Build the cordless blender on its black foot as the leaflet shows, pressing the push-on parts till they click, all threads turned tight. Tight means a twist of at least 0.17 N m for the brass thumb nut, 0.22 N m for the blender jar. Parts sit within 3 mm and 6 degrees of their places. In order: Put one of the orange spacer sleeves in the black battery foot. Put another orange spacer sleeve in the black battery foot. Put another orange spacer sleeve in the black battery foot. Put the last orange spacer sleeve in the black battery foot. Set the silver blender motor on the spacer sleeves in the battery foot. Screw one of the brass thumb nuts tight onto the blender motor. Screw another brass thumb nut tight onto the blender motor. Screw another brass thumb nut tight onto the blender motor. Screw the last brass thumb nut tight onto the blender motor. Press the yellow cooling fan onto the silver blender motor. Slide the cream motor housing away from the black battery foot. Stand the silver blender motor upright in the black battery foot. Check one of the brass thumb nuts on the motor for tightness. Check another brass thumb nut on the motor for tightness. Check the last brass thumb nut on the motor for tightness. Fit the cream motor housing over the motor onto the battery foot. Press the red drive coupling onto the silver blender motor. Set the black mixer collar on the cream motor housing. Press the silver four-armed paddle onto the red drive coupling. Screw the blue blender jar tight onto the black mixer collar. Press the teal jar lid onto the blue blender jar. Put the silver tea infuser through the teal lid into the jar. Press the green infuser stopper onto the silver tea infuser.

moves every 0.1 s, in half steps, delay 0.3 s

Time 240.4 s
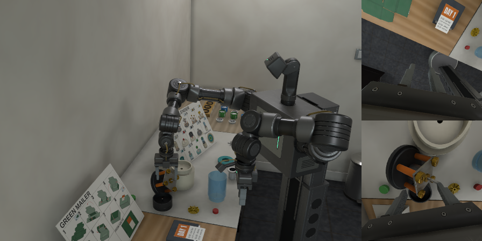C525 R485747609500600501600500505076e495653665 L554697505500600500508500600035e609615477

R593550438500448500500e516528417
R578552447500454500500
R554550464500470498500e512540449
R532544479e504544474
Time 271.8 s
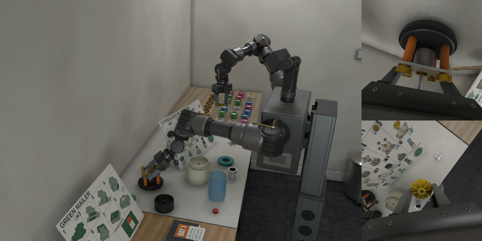C525 R558698730500600500588500547053e612616758 L456759641427566480526500403084e509671612

L502496499
L502502499500500502520
L502504499
hold
hold
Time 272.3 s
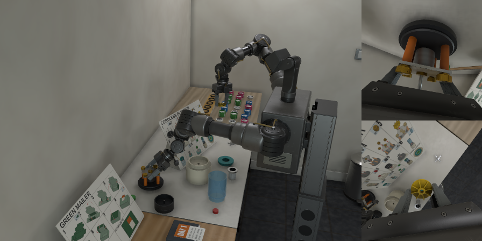C525 R558698730500600500588500547053e612616758 L456759641427565480526500403084e509671612

hold
L500500500
hold
hold
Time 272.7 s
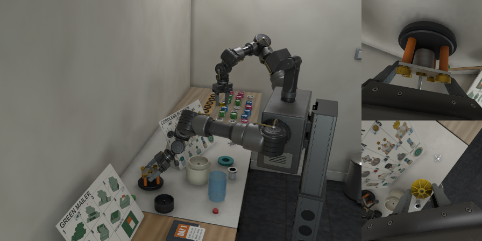C525 R558697730500600500588500547053e612616759 L456759641427565480526500403104e510672612

L502500500502500490500
L502500500505500479500
L502500500510500467500
L506502501512500460500
L508502502514500452500
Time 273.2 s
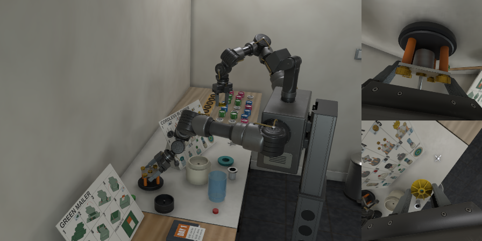C525 R558697730500600500588500547053e612616759 L456760641427566480526500403104e509671612

L508500502514502448500
L508500502515502444500
L510500502515502444500e492484482
L509500504515500446500e504480507
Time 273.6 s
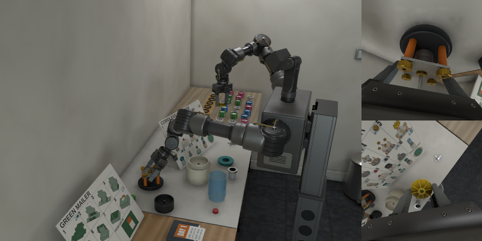C525 R558697730500600500588500547053e612616759 L457760642446583485526500403104e505667604

L509498504511500453500e512480526
L510498502509502461500e511496521
L505494503507502471460e506498518
L504498499504500482460
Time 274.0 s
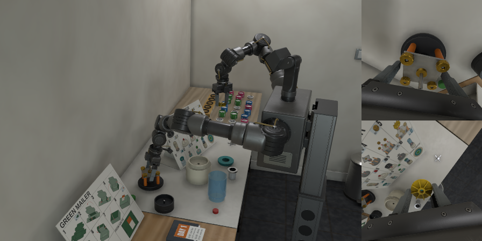C525 R558698730500600500588500547053e612616759 L459760642483598496525500403104e504663602

L502500499502500492460
L502500500500500498460
L502500500500500500490
L502500500502500500490
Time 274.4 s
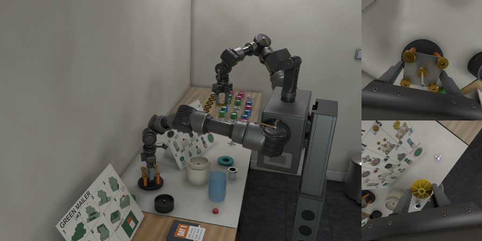C525 R558697730500600500588500547053e612616758 L460760642499600499524500403086e505663604

L502500500500500500490
hold
hold
hold
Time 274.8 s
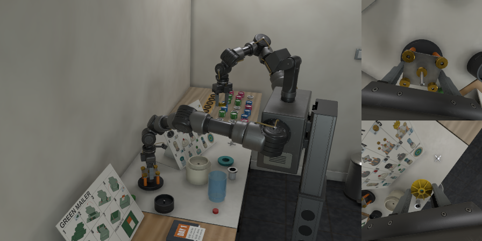C525 R558698730500600500588500547053e612616758 L460760642500600500524500403084e505663604

hold
hold
hold
hold
hold
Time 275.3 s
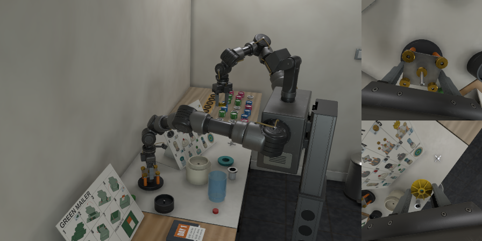C525 R558697730500600500588500547053e612616759 L460760642500600499524499403084e505663604

L502494500
L501488502502498500500
L500482502502486500500
L498480501502470500500
L498480501500450500500
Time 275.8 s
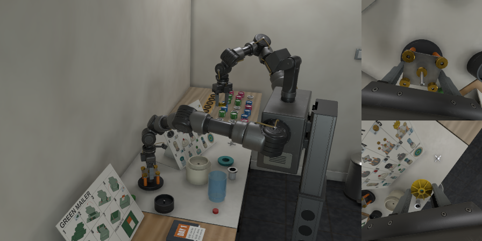C525 R558697730500600500588500547053e612616759 L460760642500600500524500403084e505663604

L499486504500434500500
L497484505500422500500
L497486505500416500500
L497490505500418500500
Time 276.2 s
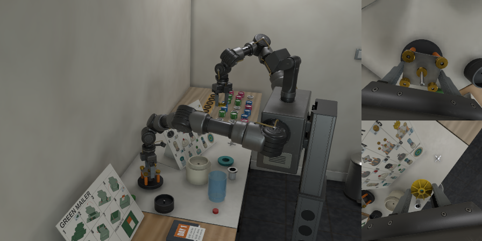C525 R558697730500600500588500547053e612616759 L459758643500600500541500409084e505663603

L499496504500426500500
L498498501500440502500
L500500502500456502500
L500504502500474500500
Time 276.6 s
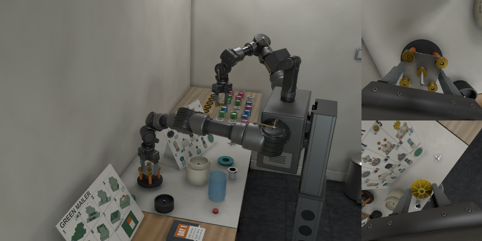C525 R558698731500600500588500547053e612616758 L459757644501600500582500443084e506666605

L500504500
L502504499
L502506499500500500520
hold
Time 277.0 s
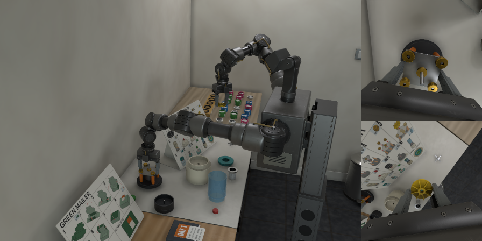C525 R558698730500600500588500547053e612616758 L458758644500600500596500472084e507670607

hold
hold
hold
hold
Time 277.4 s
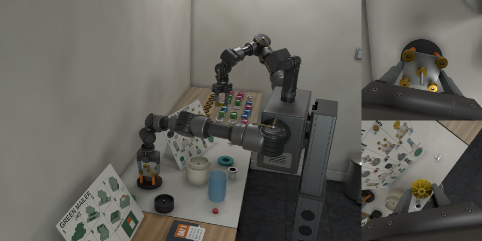C525 R558697730500600500588500547053e612616759 L458760644500600500596500473096e507672608

hold
hold
hold
hold
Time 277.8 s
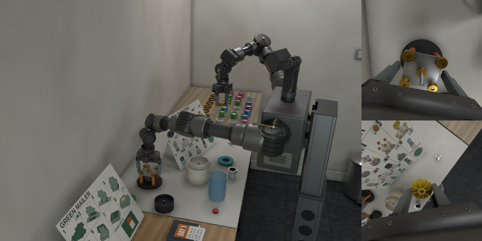C525 R558698730500600500588500547053e612616759 L458760644500600500596500473104e507672608

L498502500
hold
hold
hold
L500470500
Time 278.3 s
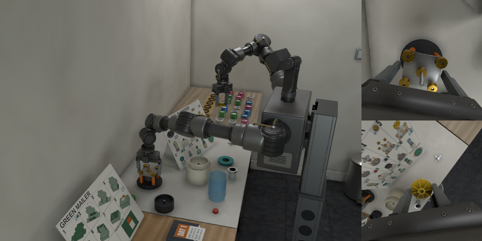C525 R558697730500600500588500547053e612616759 L458760644500600500596500473104e507672608

L500442500500500500460
L500416500501494502460
L506416499500484500460
L522432511500472500460
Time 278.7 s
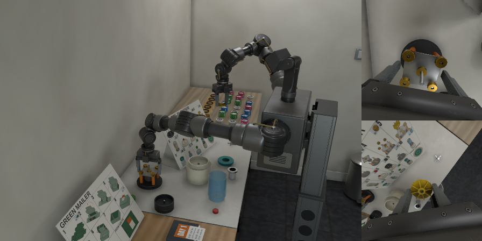C525 R558698730500600500588500547053e612616759 L458757644500600500596500473104e507671608

L542458524500464500460
L550488530500466500469
L546502530500472500500
L531508518500482498500
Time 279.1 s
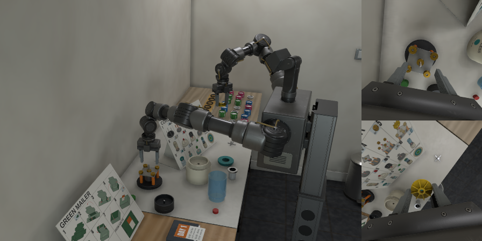C525 R558697730500600500588500547053e612616759 L460743645500600500599500485064e506660605

hold
hold
hold
hold
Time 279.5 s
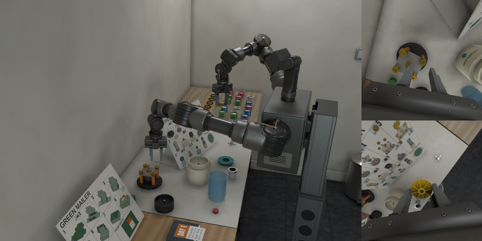C525 R558697730500600500588500547053e612616759 L468743650500600500600500502038e505658603

hold
L500500498
R502500500 L499500494 B500500497
R505500503500502500500 L498500491 B500500494
R511498507 L498500489500498500500 B500500490
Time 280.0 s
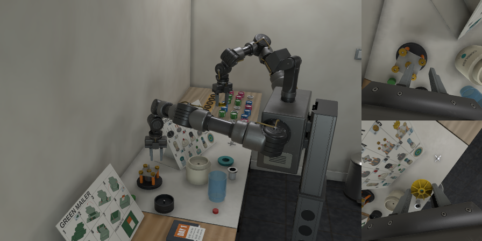C525 R558697730500600500588500547053e612616759 L468743650500600500600500502038e505658603

R515498508500504500500 L499500487 B500500487
R515500508 L498498483500496500500 B500500484
R513500507500504500500 L495498476500496500500 B500500481
R511500507 L493500468500494500500 B500500480
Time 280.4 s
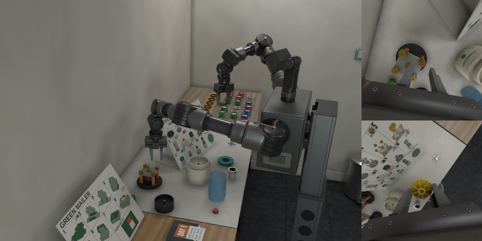C525 R561697732500600500590500544053e615616759 L468743651500600501600500501038e504658603

R509500504500502500500 L491500459500494500500 B500500478
R510500502 L491500453500492500500 B500500477
R508500502500502500500 L489500450500492500500 B500500476
L490500448500490500500 B500500476
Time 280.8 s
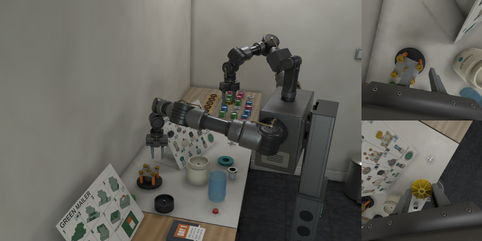C525 R570697737500600500593500537053e625617761 L469743655500600500600500498038e502658605

L488498446500490500500 B500500477
R500498500 L487500443500490500500 B500500477
L487500443500490500500e483488449 B500500478
R498498500 L488500446498490500500e485490449 B500500479
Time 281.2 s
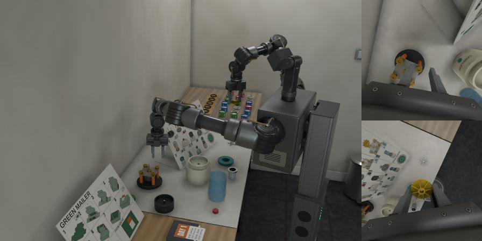C525 R580698742500600500595500530053e636618762 L469743657500600501600500497038e497657604

R496500499500498500500 L489498450498492500500 B500500482
R493500496 L489500452500492500500 B500500484
R489500495 L490500456500492500500 B500500488
R487500495500498500500 L491500459500492500500 B500500491
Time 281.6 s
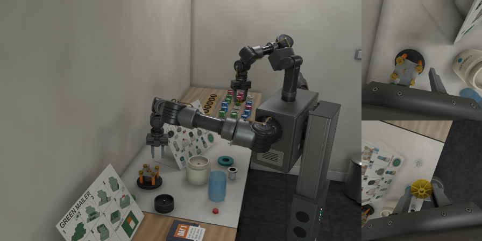C525 R587697745500600500597500524053e645618761 L469743657500600500600500498038e492655603

R485500494500496500500 L492500465500494500500 B500500493
R487500495 L494500474
R487500495500496500500 L496500481500496500500
R489500495 L497500485
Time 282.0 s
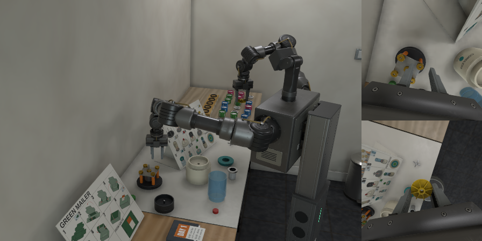C525 R590697745500600500597500522053e649617760 L469743654500600500600500499038e489655600

R489498495 L497500485
L498500491
hold
R502500500
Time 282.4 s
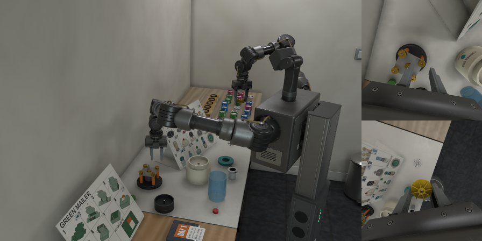C525 R588698745500600500597500524053e647617759 L468743651500600500600500501038e488655596

hold
hold
hold
L500518500e501502504
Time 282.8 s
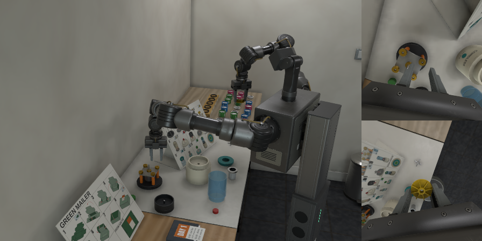C525 R587697744500600500597500524053e646617759 L468743650500600500600500501038e488655595

L502534500e502506511
L504548501e500514508
L502548500e499522506
L500544500e497528503
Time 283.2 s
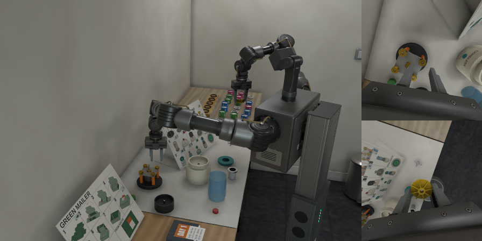C525 R587697744500600500597500524053e646617759 L468745650500600500600500501038e488655596

L500534500
L500520500
hold
hold
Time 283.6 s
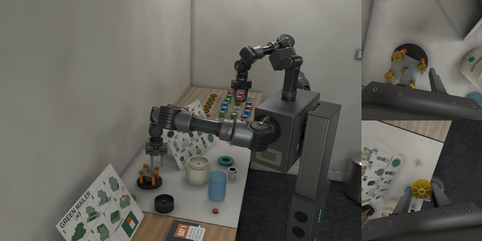C525 R587697745500600500597500524053e646617759 L468754650500600500600500501038e488659597

L502498500500500498462
hold
hold
L500500498
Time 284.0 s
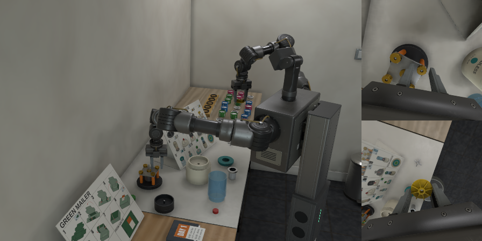C525 R587697745500600500597500524053e646617759 L468755650500600500600500501038e487661598

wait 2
L500502498500504500500
L500508498500512500500
L500514498500518500500
L500516498500522500500
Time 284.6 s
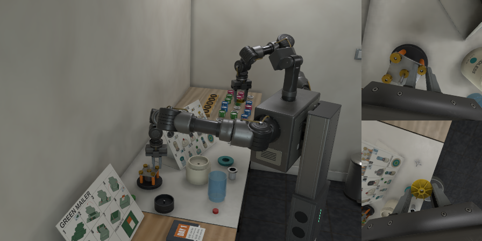C525 R587697745500600500597500524053e646617759 L468755650500600500600500501021e487661598

L500516498500522500500
L498502500500498500500
hold
hold
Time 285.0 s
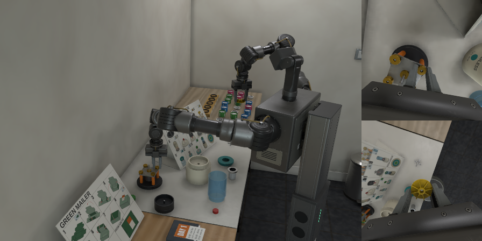C525 R588697744500600500597500524053e646616759 L468755650500600500600500493021e487661598

hold
hold
L498502501500500500515
hold
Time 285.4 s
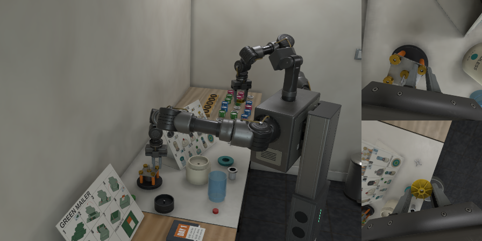C525 R587697745500600500597500524053e646617759 L468755650500600500600500494021e487661598

hold
hold
L500498500
L500484500
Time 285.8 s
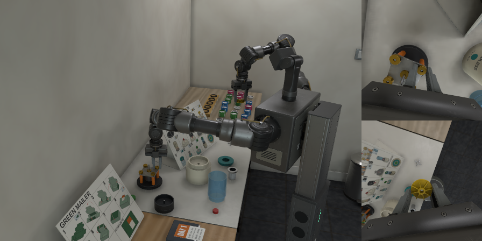C525 R587697744500600500597500524053e646616759 L468755650500600500600500494029e487661598

L500466500
L494448501500498500500
L487438503500496500500
L463446510500494500500
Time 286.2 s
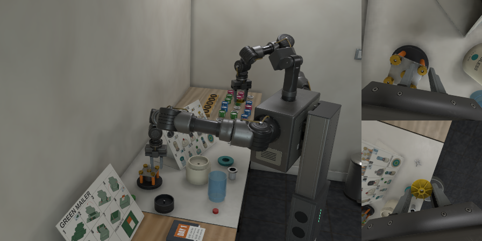C525 R587697745500600500597500524053e646617759 L468755650500600500600500494036e488660598

L437464516500492500500
L426498517500492500500
L432528517500492502500
L456550510
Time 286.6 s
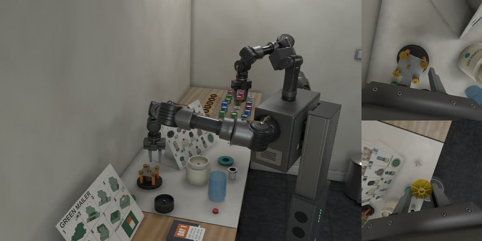C525 R587697744500600500597500524053e646616759 L465744651500600501600500496036e488654598

L478554505
L494548499
L500538498500500500500
L500524498
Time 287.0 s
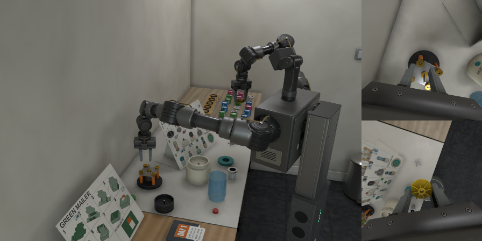C525 R587697745500600500597500524053e646616759 L453747654500600500600500501036e491659609

hold
hold
L500498500500500500464
L500498500
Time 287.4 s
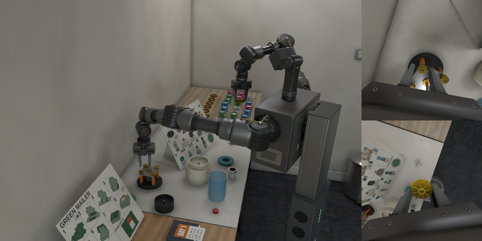C525 R587697744500600500597500524053e646616759 L452755654500600500600500501036e492665611

hold
hold
hold
hold
hold
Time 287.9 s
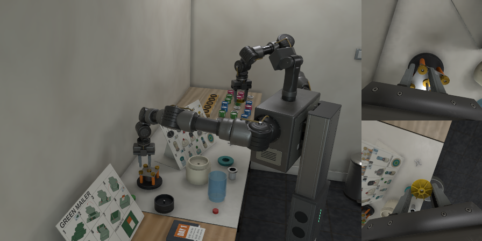C525 R587697744500600500597500524053e646616759 L452755654500600500600500501036e492665611

hold
hold
hold
L500502500500502500500
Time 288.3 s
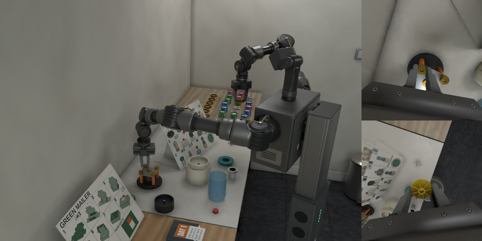C525 R587697745500600500597500524053e646617759 L452755654500600500600500501021e492665611

L500508500500510500500
L500512500500516502500
L500516500500520500500
L500516500500522500500
L500516500500524500500
L498502501500494500500
